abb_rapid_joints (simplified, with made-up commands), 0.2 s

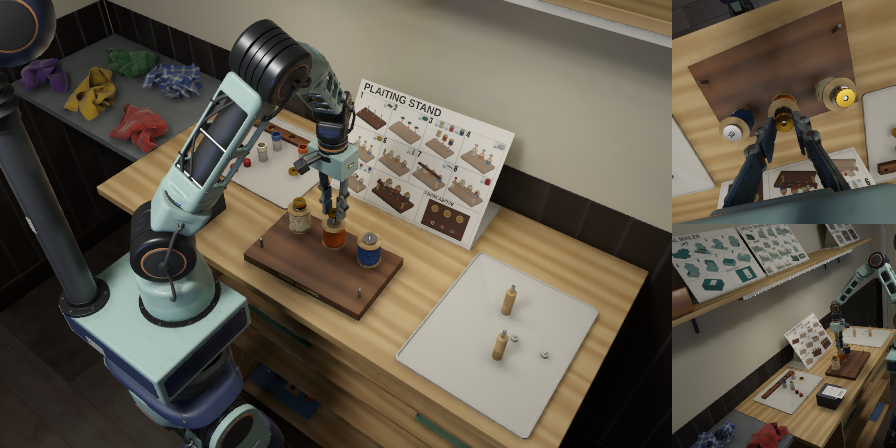R joints 41 32 44 118 -32 43 -156, 450 -38 143, 0 0 -100, 3 100 0, 28. Torso joints 442. Base. Camera -352 -660 1103, 56 43 -71, 60 -80 -1
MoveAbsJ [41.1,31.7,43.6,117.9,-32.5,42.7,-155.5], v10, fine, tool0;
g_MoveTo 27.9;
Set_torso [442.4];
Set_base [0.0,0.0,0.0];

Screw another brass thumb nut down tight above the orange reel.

MoveAbsJ [40.2,32.4,42.5,118.1,-33.2,41.6,-153.8], v50, fine, tool0;
g_MoveTo 22.2;
